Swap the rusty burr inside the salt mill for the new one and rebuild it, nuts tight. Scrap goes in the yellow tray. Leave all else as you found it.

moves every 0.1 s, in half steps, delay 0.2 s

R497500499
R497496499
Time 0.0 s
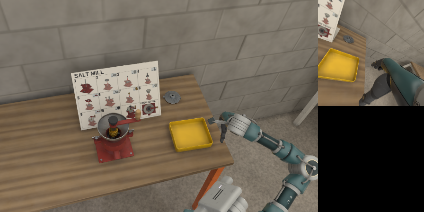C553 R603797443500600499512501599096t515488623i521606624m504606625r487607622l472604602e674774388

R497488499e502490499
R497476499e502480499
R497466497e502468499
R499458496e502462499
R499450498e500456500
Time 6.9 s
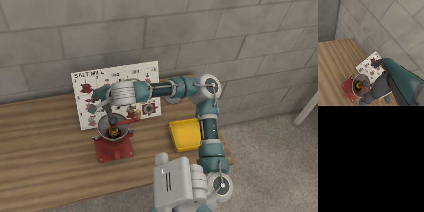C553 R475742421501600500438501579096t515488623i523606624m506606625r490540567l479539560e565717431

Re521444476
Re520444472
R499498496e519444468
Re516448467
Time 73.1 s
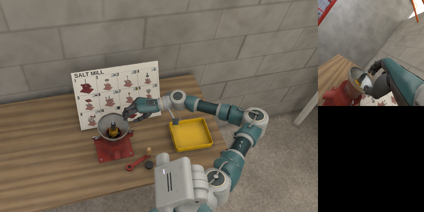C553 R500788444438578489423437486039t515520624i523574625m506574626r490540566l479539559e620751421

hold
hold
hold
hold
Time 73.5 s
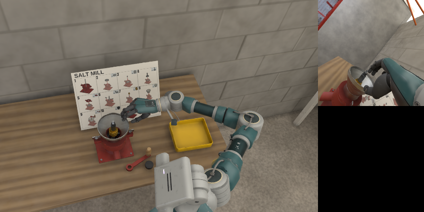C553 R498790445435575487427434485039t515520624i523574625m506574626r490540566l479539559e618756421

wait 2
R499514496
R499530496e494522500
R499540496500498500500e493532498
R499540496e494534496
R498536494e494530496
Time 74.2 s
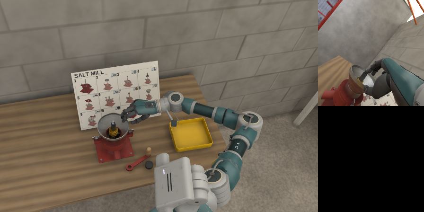C553 R498794445435575487426434485039t515520624i523574625m506574626r490540566l479539559e618758421

R499530496e495522498
R499522496502500499500e497518497
R499516498e497516497
hold
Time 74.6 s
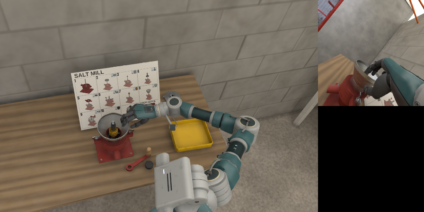C553 R498802444435575486427434484039t515520624i523574625m506574626r490540566l479539559e616765420

R499502498
hold
Rt500504500i500495500m500494500
hold
Rt500504500i500495500m500494499
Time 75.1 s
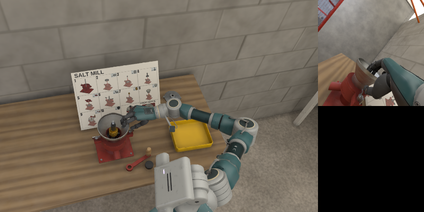C553 R498804444435575486427434484038t515520624i523574625m506574626r490540566l479539559e616766420

Rt500503500i500495500m500494499
Rt500503500i500495500m500495500
Rt500503500i500495500m500496500
Rt500504500i500495500m500496500
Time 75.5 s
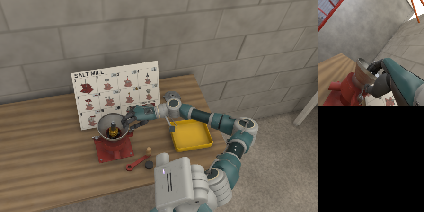C553 R498804444435575486427434484027t515525624i523568625m506567625r490540566l479539559e616766420

Rt500504500i500495500m500495500
Rt500504500i500495500m500495500
Rt499504500i500494500m500495500
Rt499504500i500494500m500495500
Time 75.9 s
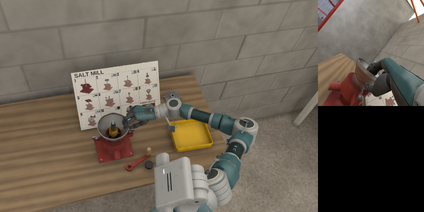C553 R498804444435575486427434484016t516529624i524560626m506560625r490540566l479539559e616766420

Rt500504500i500494500m500495500
Rt500504500i500499499m500495500
Rt500504500i500501499m500496500
Rt500504500m500499500
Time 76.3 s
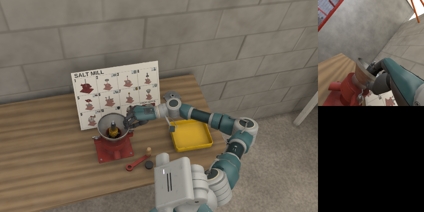C553 R498804444435575486427434484006t515533624i524555626m506554625r490540566l479539559e616766420

Rt500505500
Rt500505500
Rt500503500
Rt500506498i499497499m499494497r500500499
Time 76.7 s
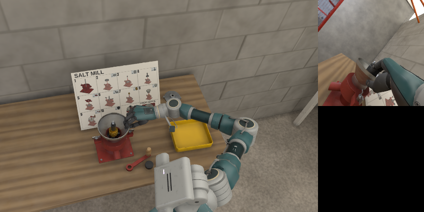C553 R498804444435575486427434484002t515538624i524556625m507554626r490540566l479539559e616766420

Rt501512495i498494498m499490495r500500497l500500498
Rt502517493i498491497m499488494
R499488496t502517493i499493497r500500497l501500497
R501470496r500500497e506498498
R501446497r500500497l501501497e508494497
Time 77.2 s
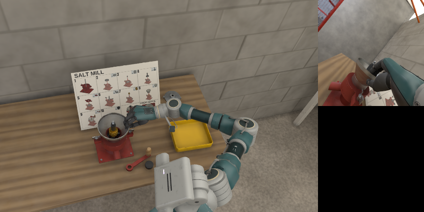C553 R498804444436575486426434484000t515540624i523554625m506553626r490540564l479539558e616766420

R501428497r500500497e509492497
R501418497e508490497
R500418494r500500497l500500498e504486501
R499420496
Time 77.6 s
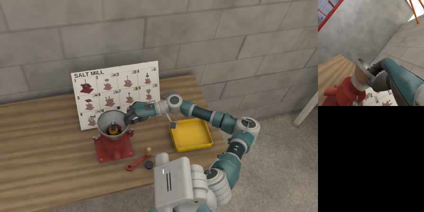C553 R498793445436575487426434484000t515540624i523554624m507553626r490540560l479540554e618764419

R499422496
R499434498499500503500i499494498r499501498l500501499
R501450496
R499470496
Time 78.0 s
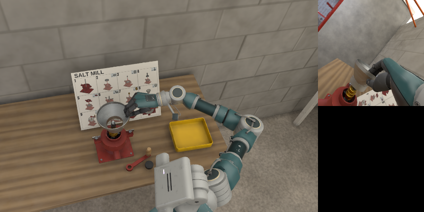C553 R498777444436576487426435484000t515540624i523554624m507553626r491540558l479540553e619760420

R499486496r500502499l500501499
hold
hold
hold
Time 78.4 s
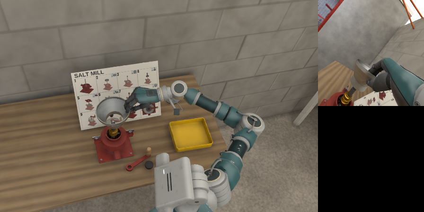C553 R498772444436575486426434484000t515540624i524555624m507553626r490542556l478541551e619759420

Re496514499
Re493528498
R499498496e490536497
Re490540495
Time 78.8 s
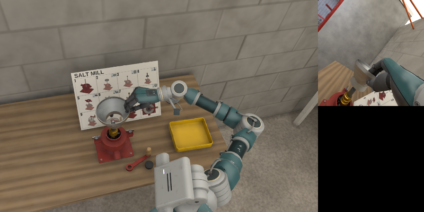C553 R498772444435575486427434484000t515540624i524555624m507553626r490542556l478542551e618760420

Re487544494
Re485548493
Re485544493
R499498496
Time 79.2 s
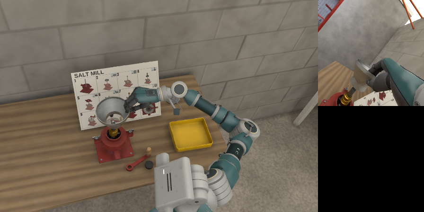C553 R498772444435575486427434484000t515540624i524555624m507553626r490542556l478542551e616767419

hold
hold
R496496495
R480494490500506500500
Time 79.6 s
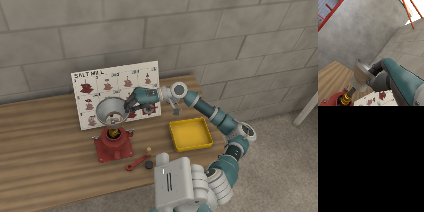C553 R498772444435575486427434484000t515540624i524555624m507553626r490542556l478542551e614773419

R458488483500512500500
R433482472502518499500
R416478466503524501500
R408476462501526502500
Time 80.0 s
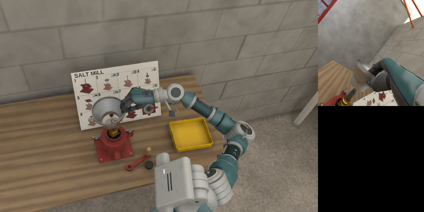C553 R490770442435576491425435490000t515540624i524555624m507553626r490542556l478542551e611772421

R411476463501526502500
R411484463501524502500
R411494463501524502500
R410508461501524502500
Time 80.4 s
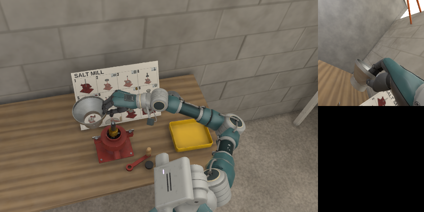C553 R471766436435576503424435503000t515540624i524554624m507553626r490542556l478542551e599769427

R407526463503526501500
R407544465501526502500
R414564466501526502500e403584464
R426578471503524501500e418580452
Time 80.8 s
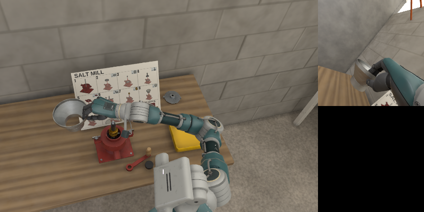C553 R452771429436576514426435516000t515540624i524554624m507553626r490542556l478542551e577782426

R433588472503520501500
R438592475501518502500
R438596475500518500500
R438596475502518499500
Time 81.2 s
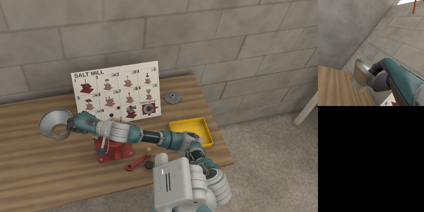C553 R438788424439576523429434526000t515540624i524555624m507553626r490542556l478542551e562798415

R438594475502518499500e443552427
R440594474503518501500e446540430
R441594476503518501500e444536424
R442592478500516500500e441534417
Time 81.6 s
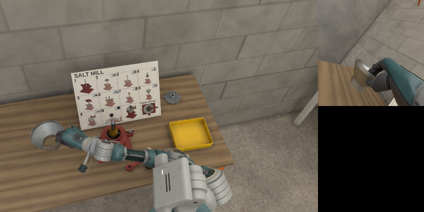C553 R425808420443576531433435535000t515540624i524554624m507553626r490542556l478542551e550809401

R448584478500514500500e445526420
R460574482503512501500e457514439
R481556488e477504472
R496540495500502500500e493498498
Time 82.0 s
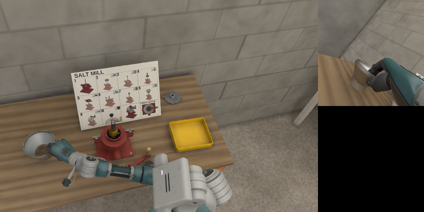C553 R414825416446576537437435541000t515540624i524554624m507553626r490542556l478542551e539814386

R503526501e499498504
R503518501t501518493i499495499m499488494r500501500
R501512497
hold
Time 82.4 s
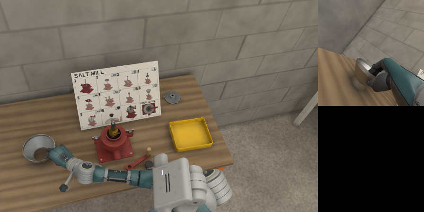C553 R414831416446576537437434542000t515540624i524554625m507553626r490542556l478542551e539814385

hold
Rt501515494
Rt501507498i499498499m498495498
Rt500499500i500501500m500501500
Rt500499500
Rt500498500i500501500m500501500
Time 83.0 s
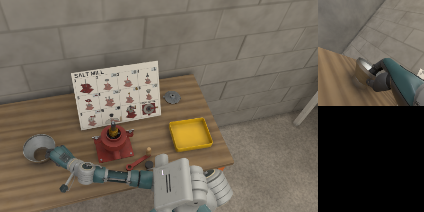C553 R414832416446575537437434542000t515540624i524556625m509554626r490543556l478542551e539814385

Rt500498500i500502500m500501499
Rt500496500i500504500m500503499
Rt500490500i500510499m501512498r500498503l501498502
Rt500485500i501514500m499518498r500497504l501497503
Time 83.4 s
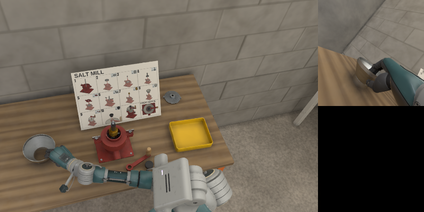C553 R413832416446576537437435542004t515538624i524558625m509556626r490543556l478542551e539814385

Rt500485500i501514500m498517499r500498507l500499504
Ri500507500m497508500l500499503
Rm498502501r500500504
Ri499500500m499499501l500500502
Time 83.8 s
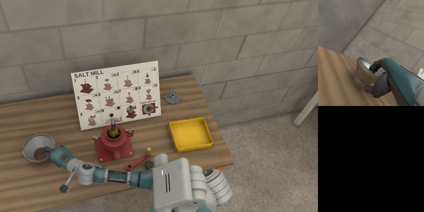C553 R414832416446576537437435542036t515523624i525573625m508574624r490540562l478540555e539814385

R502488499r500500502l500500502
R499472498
R499454498l500500502
R499446498r500500501
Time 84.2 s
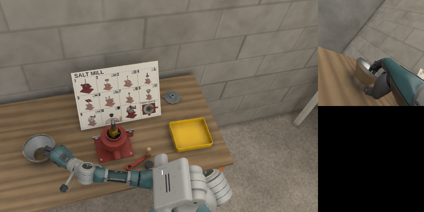C553 R414831416446576537437435542039t515520624i524574625m507574625r490540565l478539557e539814385

R501452497l501500502
R501464496
R501480497
hold
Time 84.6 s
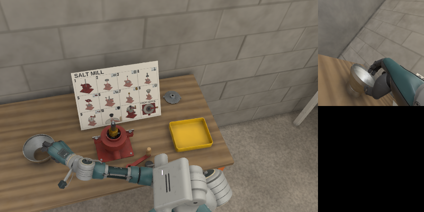C553 R414821416446576537437435542039t515520624i524574625m507574625r490540566l479539560e538812388

hold
R499500498
hold
Rt508504501i500507501m500502501
Rt533519497i501525498m500515503r500498508l500500502
Rt550540483i502549488m499547499r497513538l498502521
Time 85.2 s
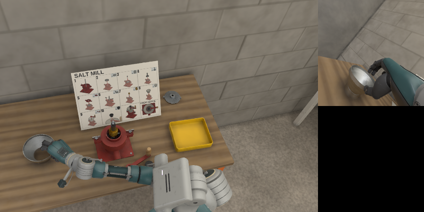C553 R414820416446576537437435542039t515520624i524574625m507574625r490540566l479539560e538812389

Rt544557466i502555477m498565485r492558552l490528542
Rt513562456m498558475r492601523l483572530
Rt488548465i500518486l483577505
Rt490524480i500506494r500544481l488550486
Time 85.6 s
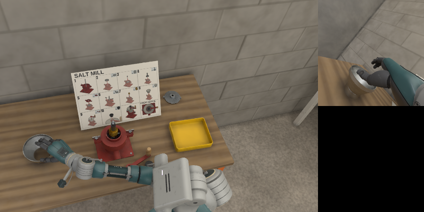C553 R414820416446576537437435542048t571567601i526630610m505631620r485573618l476553595e538812389

Rt494507495i498497503m499500500r501509492l497515490
Rt498491507i493472520m499474516r501489507l499500500
Rt491476513i491439527m499421515r503441516l503476512
Rt480463511i494421517m502401478r506408487l512436504
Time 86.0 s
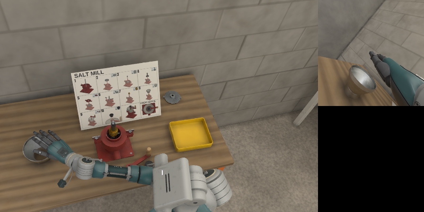C553 R414820416446576537437435542028t561602575i526639602m504651605r483639603l460618590e538812389

Rt469455499i498438503m503428454r506421454l516427474
Rt473465495m503472460r504463449l512451457
Rt483480494l507485467
Rt494493497i500501500m500498493l503499491
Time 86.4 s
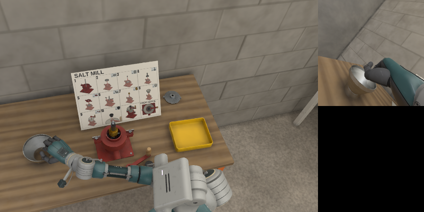C553 R414820416446576537437435542000t534559586i517554626m506546585r489542582l472543583e538812389

Rt498498499i500502501l501500496e498496507
R499498498t498498499i500498500m500500497e499484528
Ri500496499e501468551
Re499456564
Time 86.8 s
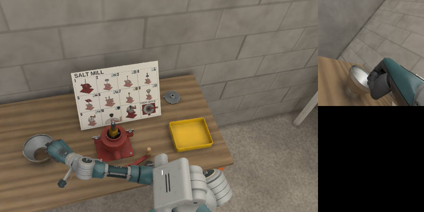C553 R414820416446576537437435542000t524546582i517552626m506543575r490541567l477538562e538812389

Rt499499499e497448565
Re492444562
Re488440557
R502498499e486436551
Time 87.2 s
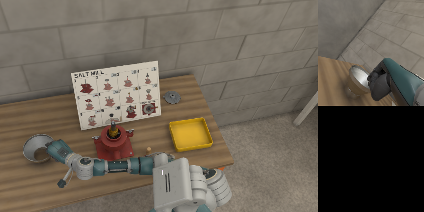C553 R413820416446575537437434542000t521544580i517548625m506544574r490541567l478539559e538801404

Re482432546
Re478432540
Re474430535
R499498498e469426528
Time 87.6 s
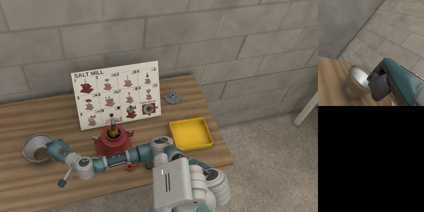C553 R414820416446575538437434542000t521544580i517548625m506544574r490541567l478539559e535788413

Re469426521
Re467426514
Re475446507
R499498498
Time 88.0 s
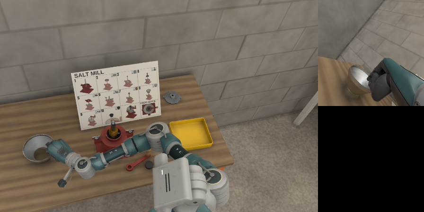C553 R414820416446575537437434542000t521544580i517548625m506544574r490541567l478539559e529773418

hold
R501498497500502500500
hold
R501498497
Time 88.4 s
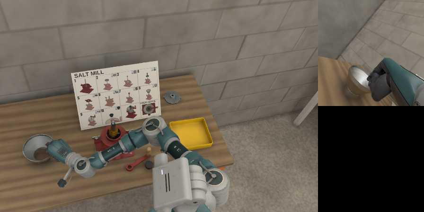C553 R414820416446576537437435542000t521544580i517548625m506544574r490541567l478539559e528769419

R509496501499510498500
R520492504496524495500
R528490501496530495500e487500492
R530490502496532495500
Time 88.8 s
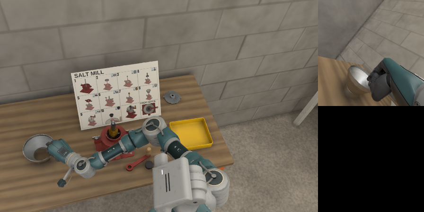C553 R414819416448576539438435544000t521544580i517548625m506544574r490541567l478539559e528770418

R529490503496532495500
R529490505494534496500
R529490505494534496500
R529492505494532496500e483502487
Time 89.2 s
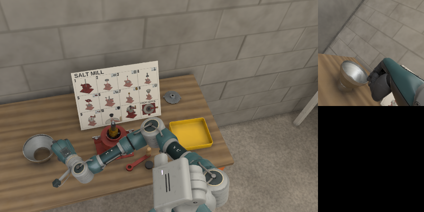C553 R421818418460579546447439559000t521544580i517548625m506544574r490541567l478539559e526770417

R529490505494532496500
R530490507496532495500
R529490505494532496500
R527490505495532498500
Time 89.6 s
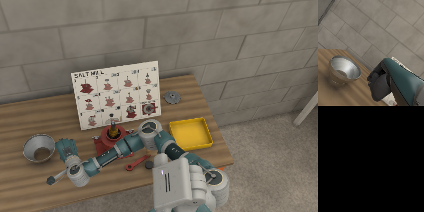C553 R428816420475583551463444574000t521544580i517548625m506544574r490541567l478539559e522772414

R528490507495534498500
R530492507493534498500
R530490507494532500500
R530490508494532500500e488498491
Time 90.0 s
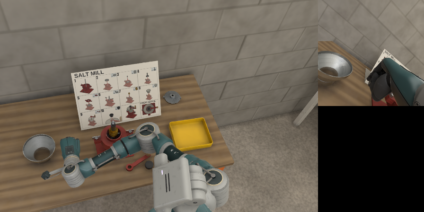C553 R434814421488585551478447582000t521544580i517548625m506544574r490541567l478539559e520773412

R530490508494532500500e487494492
R527488505494532500500e482474496
R527490505494530500500e472428504
R528488507494532500500e468400505
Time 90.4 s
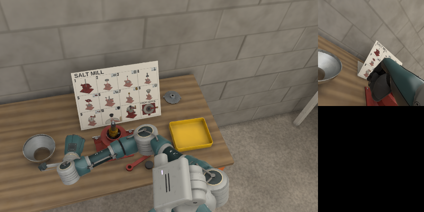C553 R441812423499587548498452587000t521544580i517548625m506544574r490541567l478539559e518773410

R531488510494534500500e472408499
R532488508492532501500e479430495
R532488508492532503500e485444495
R530488508492532503500e487454494
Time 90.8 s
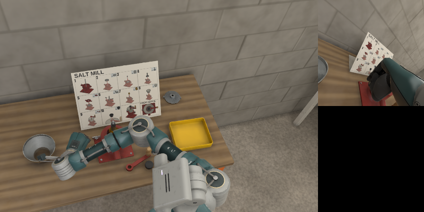C553 R448811425510590543521456587000t521544580i517548625m506544574r490541567l478539559e512754411

R530490508492534503500e489464493
R530488508492534503500e492464494
R532488508494532502500
R532490508494532502500
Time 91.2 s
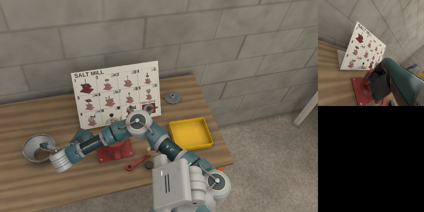C553 R455809427518592535542461582000t521544580i517548625m506544574r490541567l478539559e511745410

R532492508493532505500
R530492508495532504500e501468497
R525500506497524503500e499480498
R516510503499514503500
